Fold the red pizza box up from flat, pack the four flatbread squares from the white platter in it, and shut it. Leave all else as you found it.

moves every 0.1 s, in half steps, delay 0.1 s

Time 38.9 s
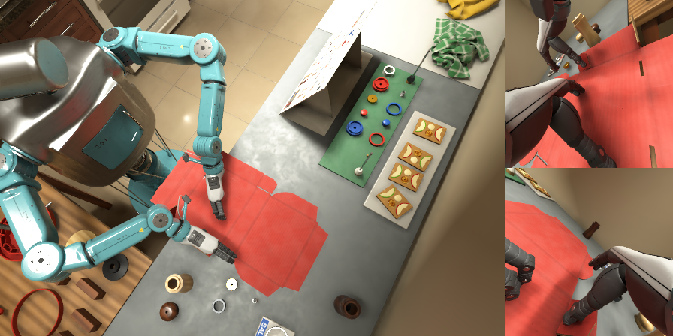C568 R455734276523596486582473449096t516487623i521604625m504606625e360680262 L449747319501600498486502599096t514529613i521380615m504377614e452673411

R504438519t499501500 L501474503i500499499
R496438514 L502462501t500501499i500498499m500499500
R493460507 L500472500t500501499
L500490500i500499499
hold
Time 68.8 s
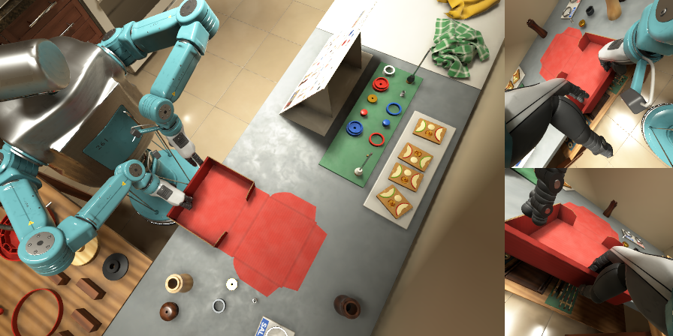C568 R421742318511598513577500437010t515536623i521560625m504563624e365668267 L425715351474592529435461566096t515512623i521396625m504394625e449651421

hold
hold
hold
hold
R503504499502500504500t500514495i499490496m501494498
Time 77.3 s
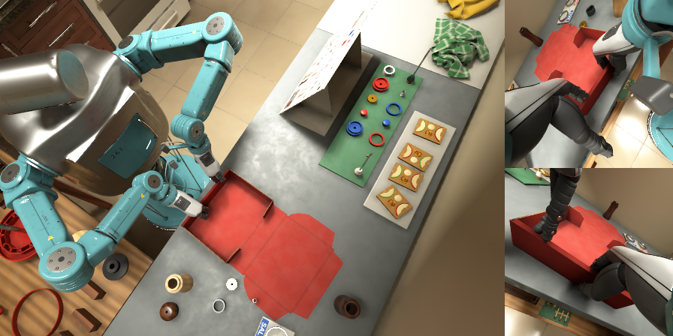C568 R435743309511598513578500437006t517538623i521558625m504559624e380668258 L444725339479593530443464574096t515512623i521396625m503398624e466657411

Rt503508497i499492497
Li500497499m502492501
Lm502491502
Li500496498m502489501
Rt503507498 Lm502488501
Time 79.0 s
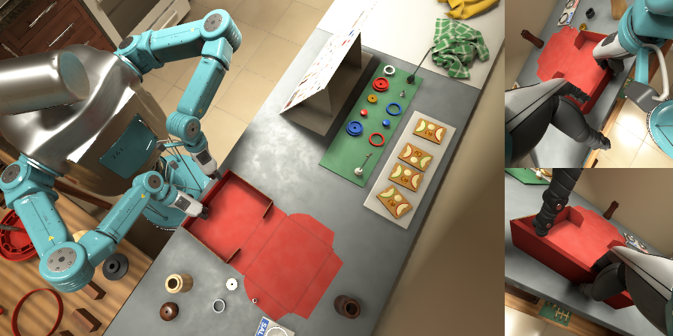C568 R435742309511598514578500437004t515538623i517557624m503558624e380667258 L444717340477592531443462572085t515502625i520405627m504400626e465653414

L579492510482472522500t500501500i501494498m499500500
R495502504497498498500 L580506508482470522500t500493501i500497500m500502501
R485500512495494492500 L577504508481470519500t500499499i500494498m500503500
R483500515491492487500 L575502509482472517500t500500499i500497498
R487500513490494482500 L575502509482474517500t500503499i500501499
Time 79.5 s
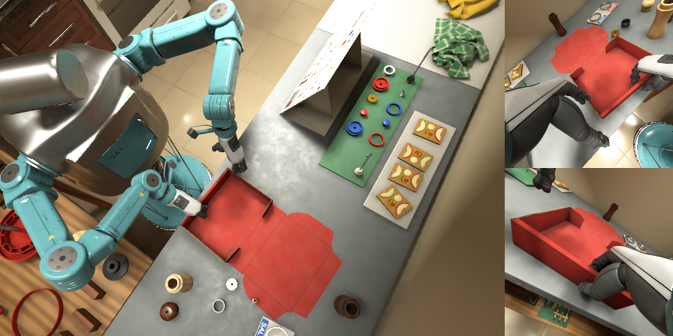C568 R434743311514598511579496439004t517538623i523557625m504558624e381668259 L464714341455589506432462563082t515499625i521401626m504404625e467662429

R492502509488498481500 L573502508481474519500i500504500
R492502505487500480500 L568502508481472519500e498518525
R493500503487500480500t502524489i497481491 L563502504482472517500
R493500503488500481500 L558502498482472517500
R495500504488500481500 L551502494483472520500
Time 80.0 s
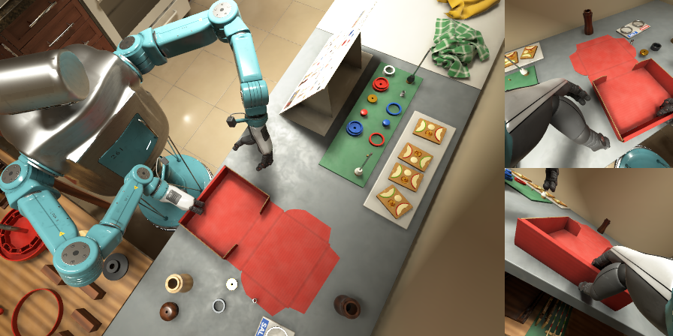C568 R432743312531595501578475442003t517540623i521558625m504558624e385673262 L481714342443579479425459552082t515502624i521404626m504405625e466668434

R495502504488500481500t502522490m501492496e519514522 L545504493483472523500
R495502504488500481500 L541504491483472523500
R495502504488500481500 L536504487482474522500
R493504503488500481500e510542511 L533506485482474522500
R493502503488500481500t501521491i500478490e501554506 L531506484484472521500
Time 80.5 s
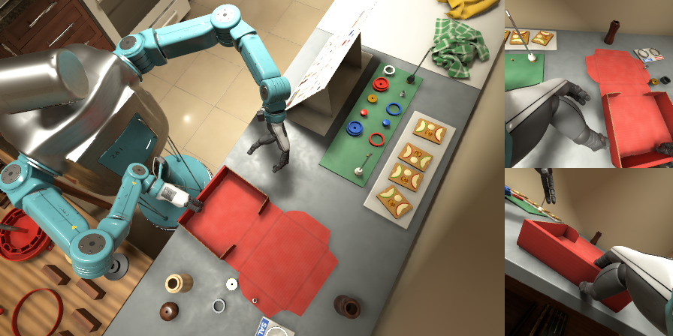C568 R431743313548587491571455446003t517541622i520559625m504558624e389679267 L493714338436559450423450539082t515502624i521405626m504405625e467673435

R494502501491502485500 L530504483484472521500
Ri500479491 L525504483483474523500
R499500502 L522506483485474524500
L522506481483474523500
Rt499521491 L523504479483472523500
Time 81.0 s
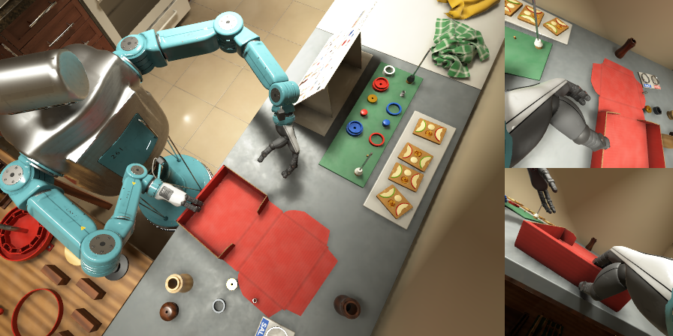C568 R431743313552585488569451447004t518540623i524559625m504558624e389684267 L500714333440540430426440529082t515502624i521405626m504405625e467678433

L522506481483472523500
L520504479483474523500
R500498504496498495500 L520504479483474523500
L520506479485474524500
L521504482485474524500
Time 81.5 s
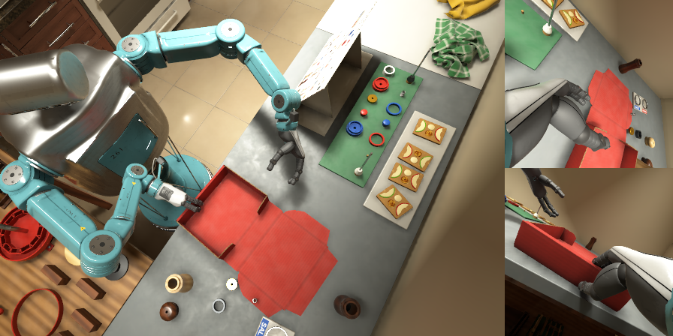C568 R431743313552585489569451447004t518540623i524559625m504558624e389684267 L506715327453517413434428522082t515502624i521405626m504405625e467683432

Rt498521491i496478490 L516504486488480516500
hold
L498500499499498502500
Ri502479491
hold
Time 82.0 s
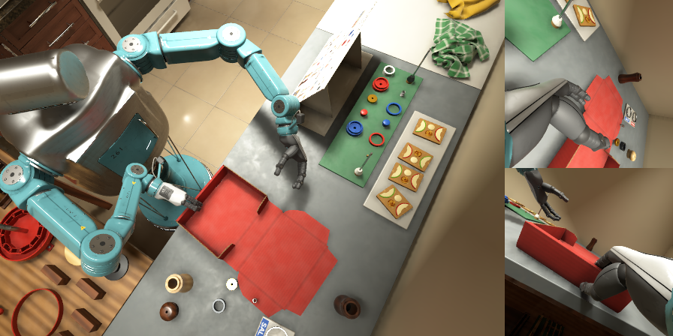C568 R431743313552585489569450447004t515540623i517559625m504558624e389683267 L509715324462507408439423519082t515502624i521405626m504405625e467685431

hold
Rt496522491i493478490
hold
L501498503
hold
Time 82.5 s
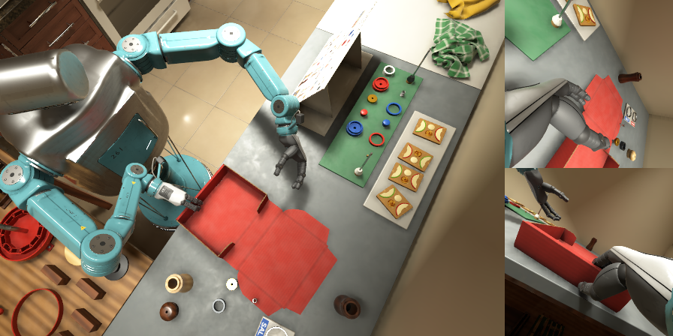C568 R431743314552585489569450447004t515539623i518558625m504558624e389684267 L509715324462507408439423519082t515502624i521405626m504405625e467685431

hold
R500502496497502493500i503480491e500512500
R498504499489500484500e484560495
R497504498487500480500e469590490
R497504498491502485500 Le500494500
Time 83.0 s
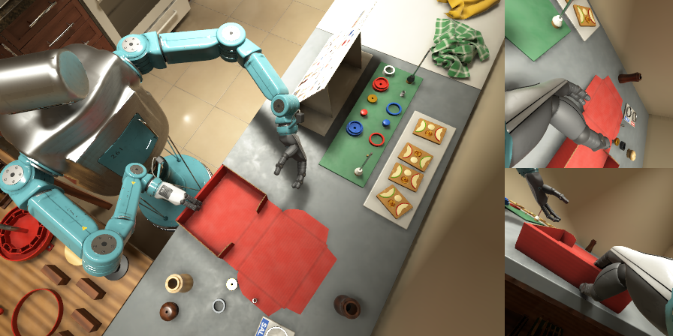C568 R431743313557581486567445450005t515539623i519559625m504558624e386693265 L509715324462507408439423519082t515502624i521405626m504405625e467685431

Re493528500
hold
hold
hold
R502500497501500506500
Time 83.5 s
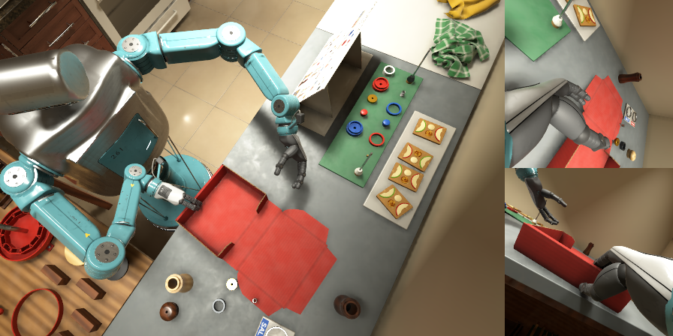C568 R431743313558580485565443449005t516539623i520559625m504558624e384696265 L509715324462507408439423519082t515502624i521405626m504405625e467684431

R506498494508500517500
R510498492512500522500i500478490
R511498493516500524500e483476478
R509498494516502527500e485474479
R509498494517502530500e486476482
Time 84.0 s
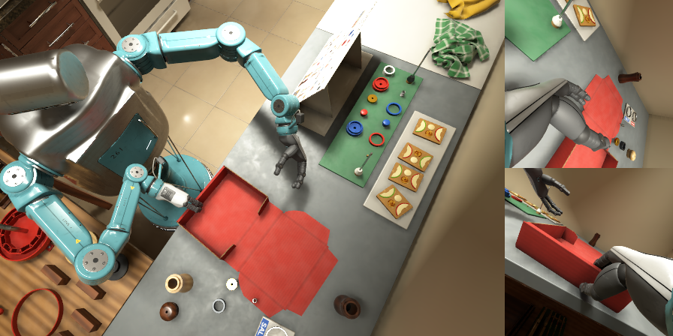C568 R432743312541591495574463444004t515539623i518558625m504558624e380690259 L509715324462507408439423519082t515502624i521405626m504405625e467684431

R510498495517500530500e485476479
R512498496518494528500e482476479
R512500500516484524500
R511500502512478519500 L500500500
R506500502505482510500t500524489i501482492m501495498
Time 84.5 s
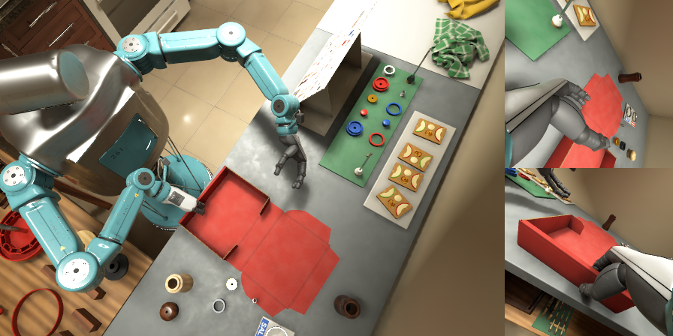C568 R433742312517598511584492446004t515537624i518556624m504556623e375684254 L509715324462507408439423519082t515502624i521405626m504405625e467684431

R503500502
hold
hold
R500500500500490500500t502529486i503479490m500494497
R502500501500480500500t502530485i503478490
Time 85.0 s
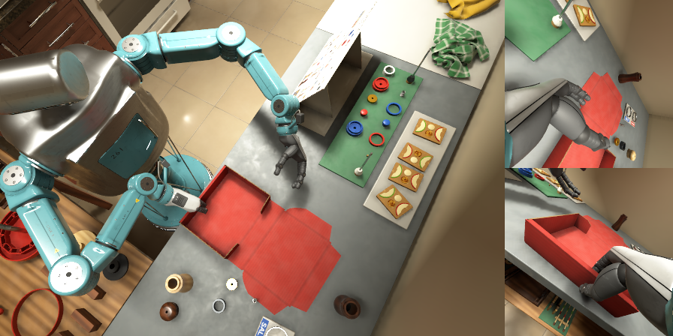C568 R434742313513598513587495451003t514537624i516556624m505556623e374684253 L509715324462507408439423519082t515502624i521405626m504405625e467684431

R502500501500476500500t502531485i502477489m500493497
R502500501500478500500
R502500501500486500500
Rt502532484i499480490
hold
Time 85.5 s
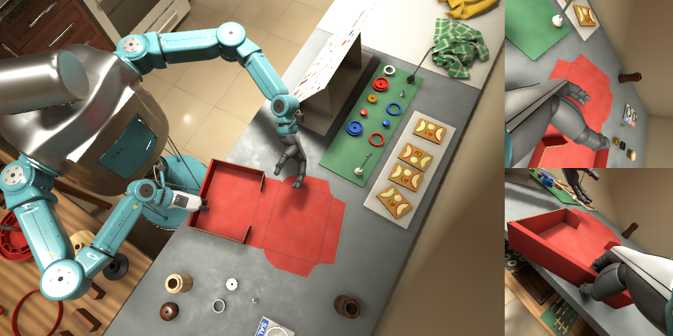C568 R434742313511598515594495466003t514537624i521555624m505556623e371683251 L509715324462507408439423519082t515502624i521405626m504405625e467684431

hold
R497500501497504493500t503530486m500493497
R494502498496508488500t503529487i500481491
R493500500493510484500e506512506
R493500500495512482500t503528487i499482491
